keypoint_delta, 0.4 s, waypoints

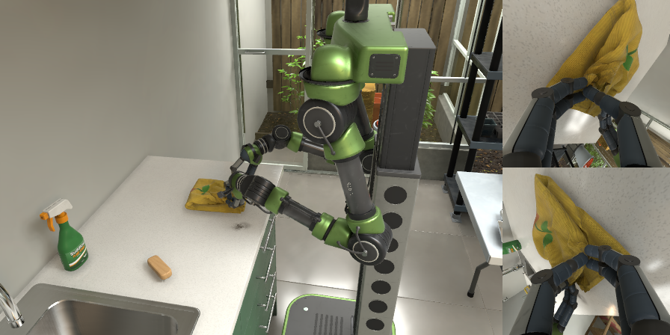R -92 809 1307, -55 78 -29, 69 62 37, 0, tips 0 -6 142, 12 6 144, -12 6 144. L -111 807 1190, -35 78 52, -44 -62 65, 0, tips 0 4 141, 12 -7 144, -12 -7 144. Base. Camera 994, -2 50 87, 100 5 0

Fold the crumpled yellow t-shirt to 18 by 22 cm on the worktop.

R501500500496498498503504502t500491503i500507502m500508502 L501500500t500496499i500505498m500505498 B500500500
